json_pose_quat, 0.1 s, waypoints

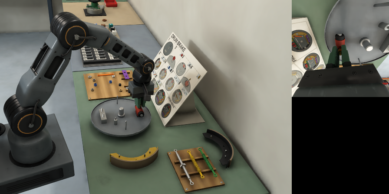R 514 58 83, -1 0 -100, -100 4 1, 11. Base. Camera 35 -845 807, 40 72 -56, 89 -45 7
{"arm": {"position": [0.514, 0.058, 0.083], "rotation": [0.005, 0.692, -0.722, -0.003], "gripper": 0.011}, "base": [0.000, 0.000, 0.000]}

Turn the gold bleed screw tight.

{"arm": {"position": [0.515, 0.057, 0.083], "rotation": [0.004, 0.691, -0.723, 0.000], "gripper": 0.018}}
